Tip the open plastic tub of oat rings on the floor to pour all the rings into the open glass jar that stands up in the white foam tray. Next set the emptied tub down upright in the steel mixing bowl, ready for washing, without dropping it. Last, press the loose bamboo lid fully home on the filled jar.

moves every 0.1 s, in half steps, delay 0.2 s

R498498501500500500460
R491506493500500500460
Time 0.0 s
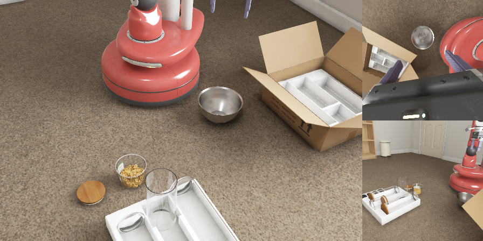C542 R549658561500600500404500529110e481578612

R479516482500500500460
R460532468497498499460
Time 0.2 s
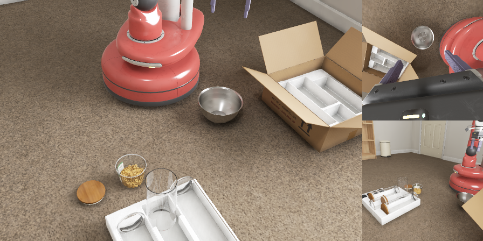C542 R548659560500600500404500529086e481578612

R443546455497494499460
R433554446497492497470
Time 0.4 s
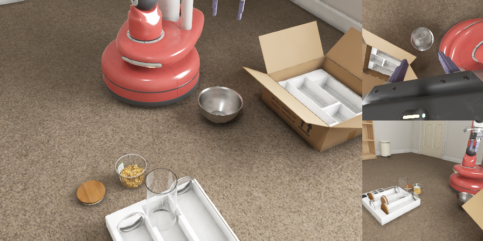C542 R544661557500600500404500528064e480578612

R432556442495492498500
R432556442493490498500
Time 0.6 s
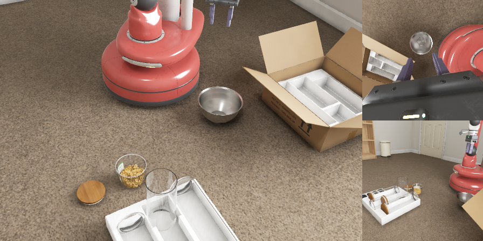C542 R537667551501600499403501525035e480578611

R432556442493490498500
R432556442495490498500
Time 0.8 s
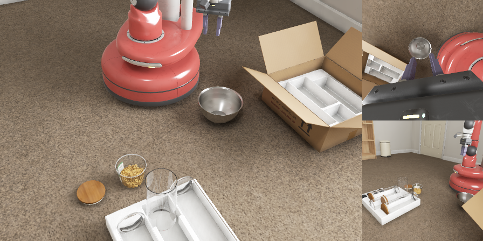C542 R530674545502600497402503522034e479579609

R432556444494490496500
R432556444492490496500
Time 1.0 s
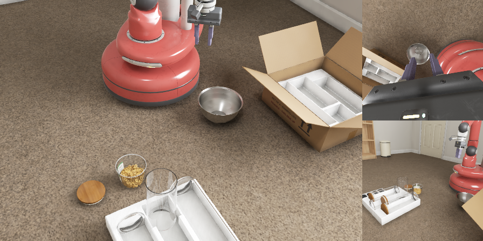C542 R521682537503600495402504517034e479579605

R432556442493490498500
R432556442493490498500
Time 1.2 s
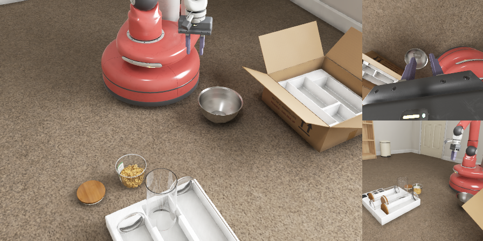C542 R514688531505600492401506513034e479580602

R430556445493490498500
R432554444495490498500
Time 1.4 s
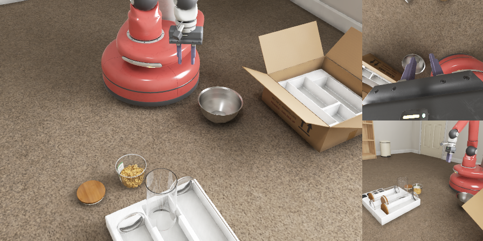C542 R508693526506599491401507510034e480581596

R432554444495490498500
R432556444492490496500
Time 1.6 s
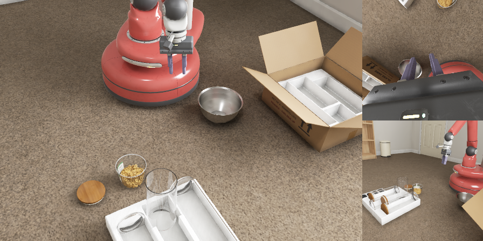C542 R501699520507599489400508506034e479584589

R432556444492490496500
R432554442493490498500
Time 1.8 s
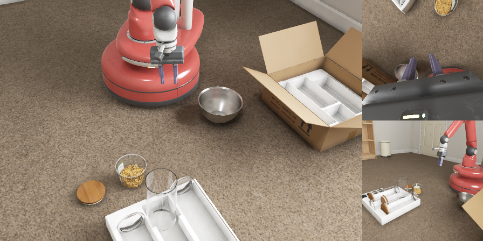C542 R491707512509599487400510501034e476586582

R432554444493490498500
R434554443493490498500
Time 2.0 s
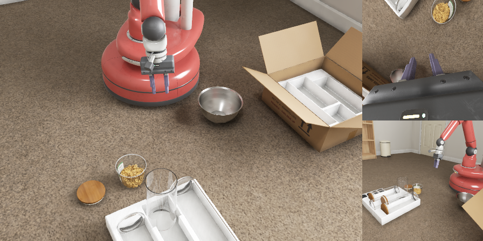C542 R486712507510598485401510498034e473590575

R432556444495488498500
R432556444494490496500
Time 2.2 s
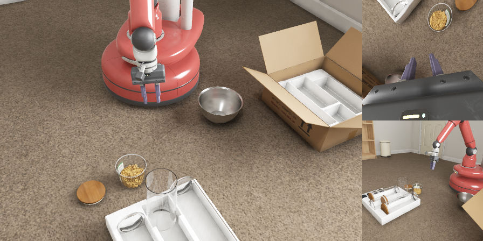C542 R478718501511598484401511494034e468595568

R432556442492490496500
R434554443493490498500
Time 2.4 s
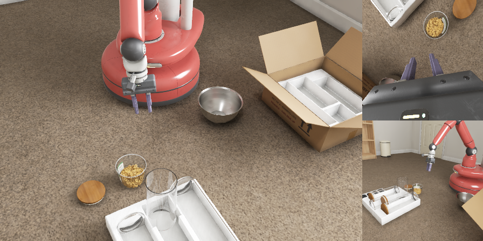C542 R471724495514598483401512490034e461600561

R434556443493490498500
R437560445495490498500
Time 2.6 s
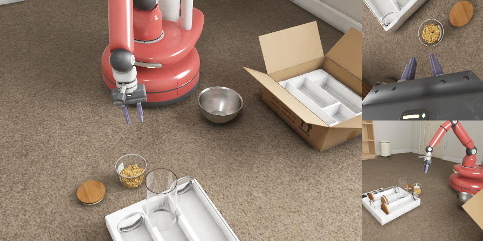C542 R464730488515597481402512485034e454607556

R440566448495492498500
R453576454495494498500
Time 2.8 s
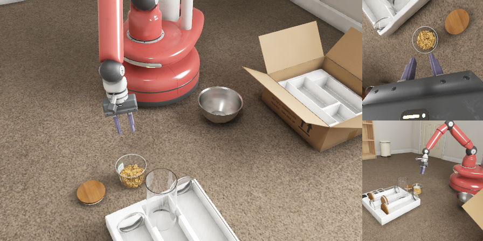C542 R457737482517597480403513481034e448614551

R466584461
R481576473497498499500
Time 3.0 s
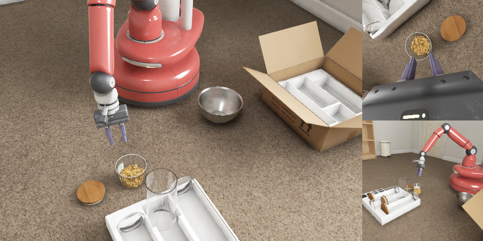C542 R451748476518596479403514478034e442623547

R494556485
R502532493498500501500
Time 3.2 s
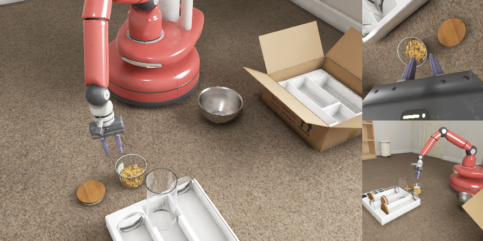C542 R449756473519596478404514478034e440631543

R504514499
R503504501
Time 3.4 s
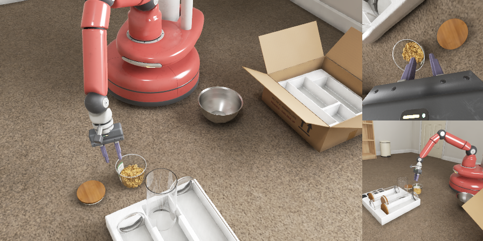C542 R449759473519596478403514478034e439635541

hold
hold
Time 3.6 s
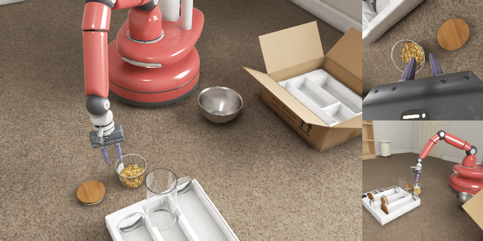C542 R449759473519596478403514478034e439635541

R500498500
hold
hold
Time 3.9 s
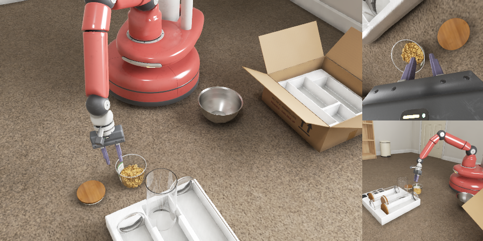C542 R449759473518596478403514478034e439635541

R500496500
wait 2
R500500500
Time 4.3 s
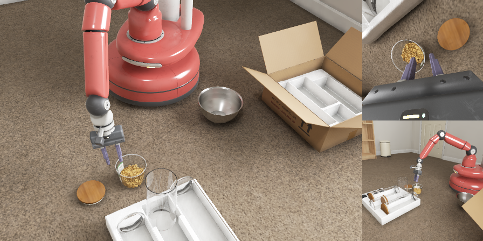C542 R449759473518596478403514478034e440635541

R500508500
R504520499
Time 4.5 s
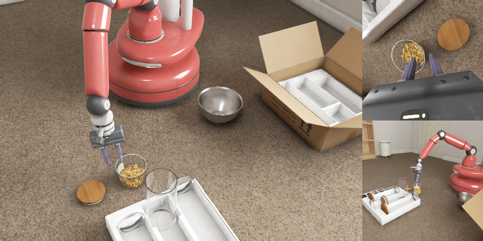C542 R449760472518596478403514478034e440635541

R507536495
R508546493
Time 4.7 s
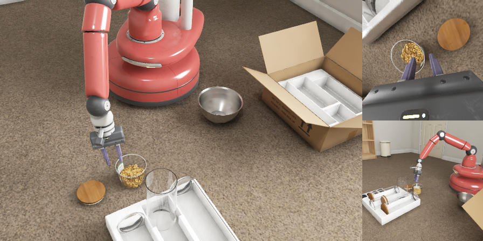C542 R450762472519596478403514478034e440637540

R509546495
R507538495
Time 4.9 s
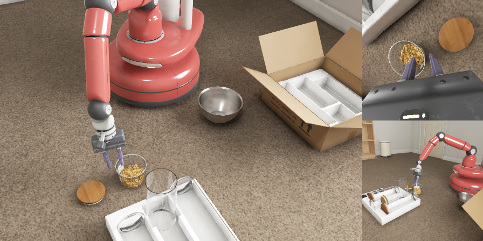C542 R451767472519596478403514478034e440642538

R505526496
R501514497
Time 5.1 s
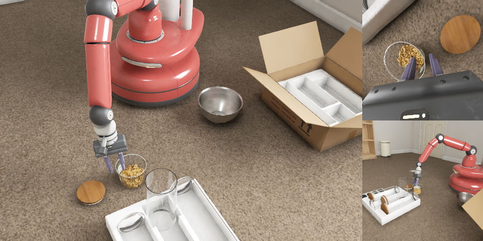C542 R452771471519596478403514478034e440645537

R502504499
R500500500
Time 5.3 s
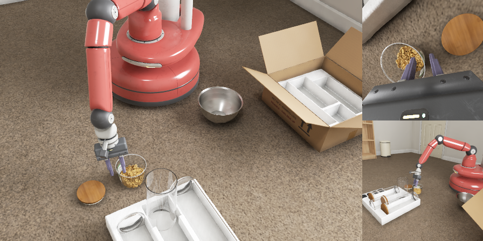C542 R452773471518596478403514478034e440647537

hold
hold
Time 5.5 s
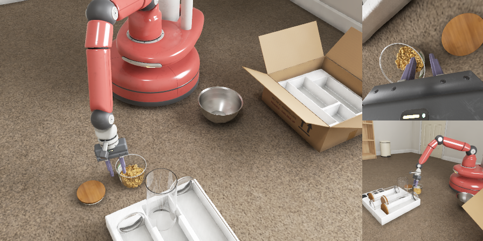C542 R452774471518596478403514478034e440647536

R500498500500500500466
hold
hold
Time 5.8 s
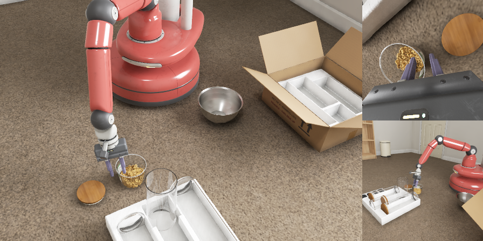C542 R452774471518596478403514478027e440647536

hold
hold
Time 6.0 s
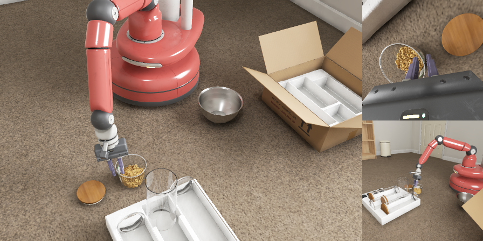C542 R452774471518596478403514478006e440647536

hold
R501496502
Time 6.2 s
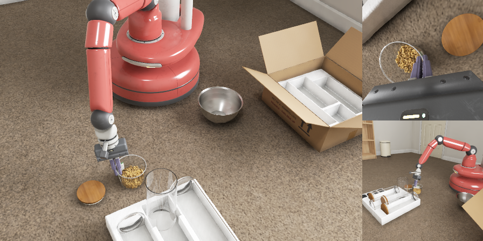C542 R452773470519596478403514478003e440647536

R501484502
R500462500
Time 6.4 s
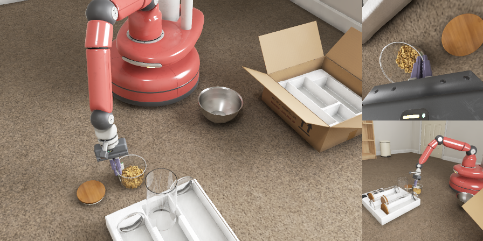C542 R452773471519596478403514478003e440647537

R500432496500496500500
R501406491500492500500
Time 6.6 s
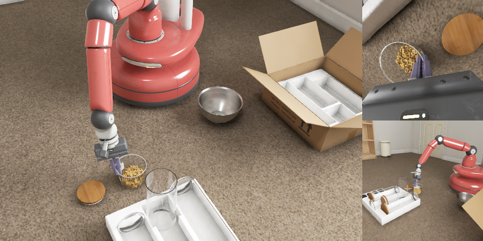C542 R452771471518596478403513478003e441644537

R503394480500488500500e513442519
R504394464500486500500e516456513
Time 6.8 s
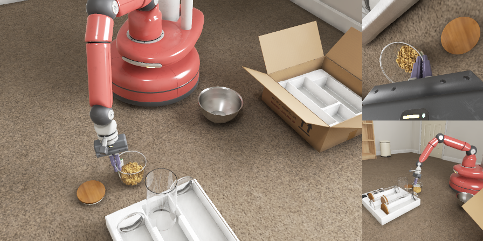C542 R452763470519596478404513476003e441637539

R506402447499484498500e517478506
R505410434498484501500e518500496
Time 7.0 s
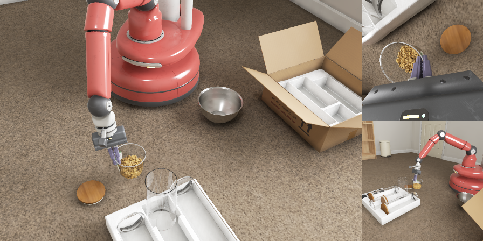C542 R452749466520596480405513470003e443632541

R504422426496486508500
R505430421492488518500
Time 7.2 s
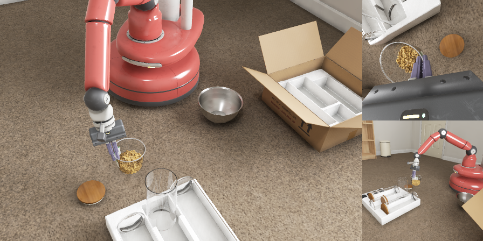C542 R453739459521596481408513464003e445631541

R504442424488488526500
R501450427484490532500
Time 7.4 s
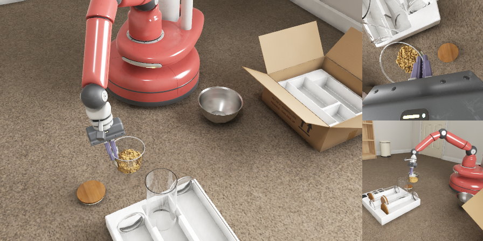C542 R453732451516596479409507460003e449633539

R500452430482490532500
R502450431480490533500
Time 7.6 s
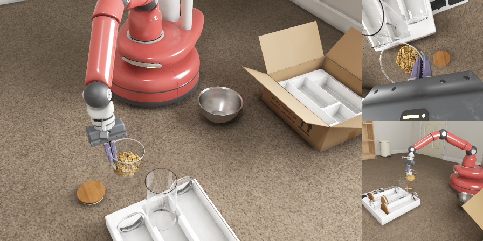C542 R454728445509597476410497456003e455634537

R505452432480490533500
R509452433480490533500
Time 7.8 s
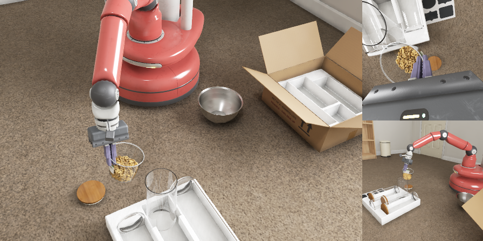C542 R454723437498595470413484454003e461636536

R511452432480492533500
R516452434478496534500
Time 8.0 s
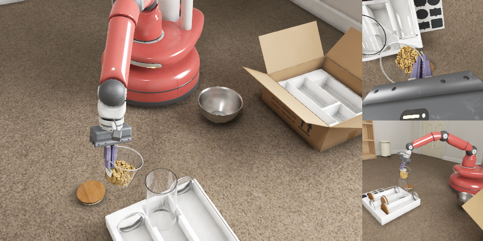C542 R454718430488592463418470452003e467639535

R526454439478498534500
R538458447478498532500
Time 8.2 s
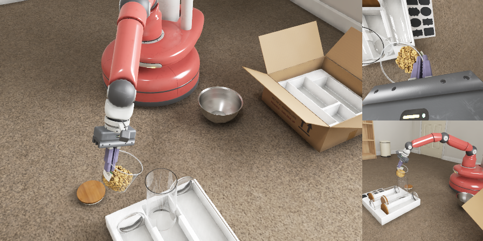C542 R456713422477587456424456453003e472644533

R553474472480500531500
R564484493481500529500
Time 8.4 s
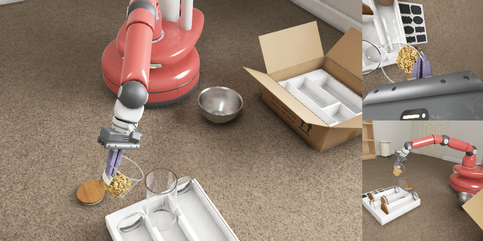C542 R460707414465578448432441457003e478651532

R553494510486500520500
R533500515493500511500
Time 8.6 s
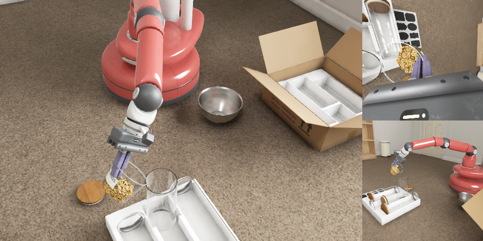C542 R467706413457570443439431462003e486651533

R515502512
hold
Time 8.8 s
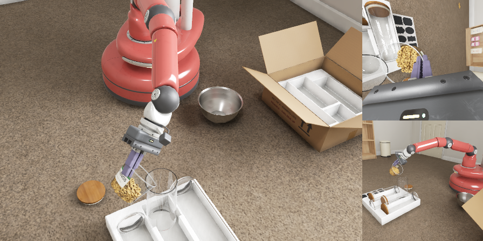C542 R471706414454566440442427464003e491649535

hold
hold
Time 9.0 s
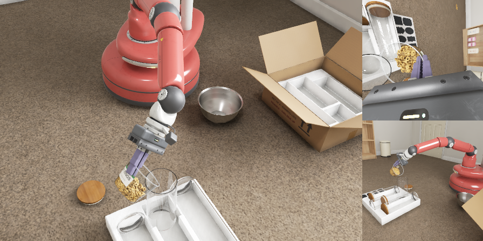C542 R472706415454566441443427464003e492648535

hold
hold
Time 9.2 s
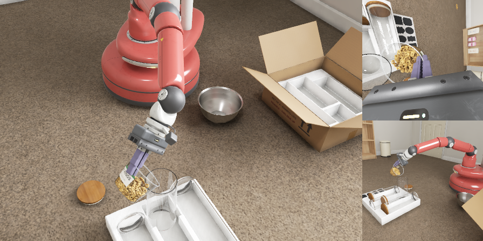C542 R472706415454566441443427464003e492648535

R501498504
hold
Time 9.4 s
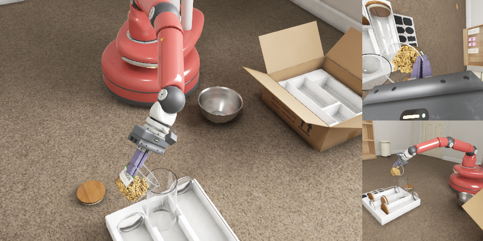C542 R472706415454566441443427464003e492648535

hold
hold
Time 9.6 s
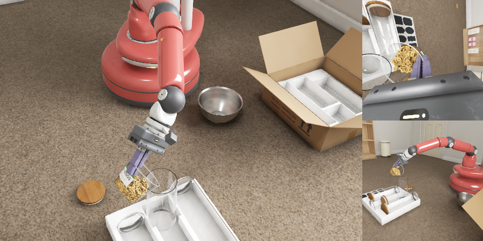C542 R472706415454566441443427464003e492648535

R499498503
hold
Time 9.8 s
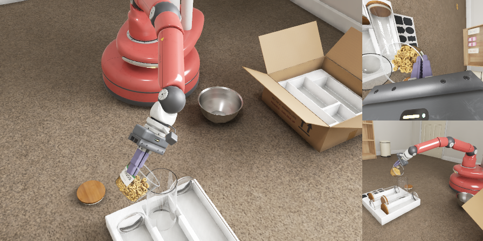C542 R472706415454566441443427464003e492648535

hold
R503496503496500501500
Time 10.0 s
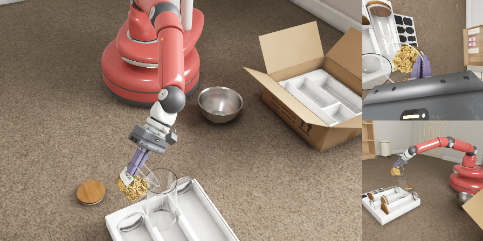C542 R472707415454566441442427463003e492648535

R507496506493498505500
R511494511490498512500
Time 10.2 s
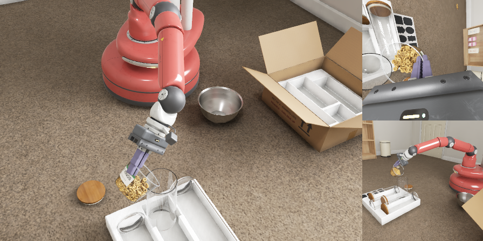C542 R472706415453565440443426464003e493648535

R516494513488500519500
R520494514487500522500
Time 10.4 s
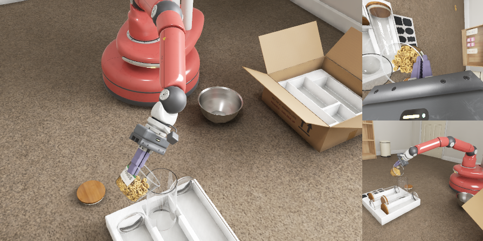C542 R473706416452563438445424466003e497646537

R520496514485500523500
R518494513485500523500
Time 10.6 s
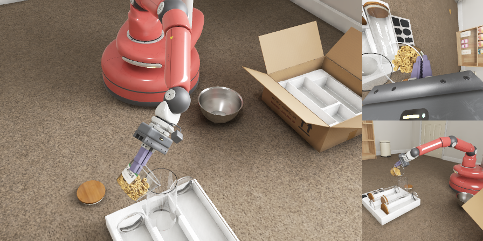C542 R475706417448556436451418469003e503647539

R518494513487500522500
R515494512488500519500
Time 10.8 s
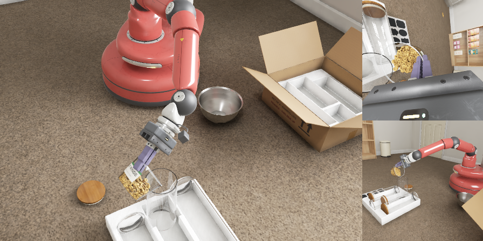C542 R477706419444547432458413474003e510650541

R515496512487500518500
R512496510489502517500
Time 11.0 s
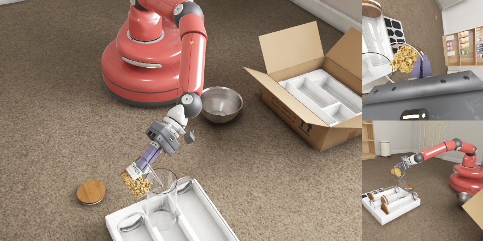C542 R479705420440538430467408479003e515653543

R512496510489502517500
R512498508490500514500
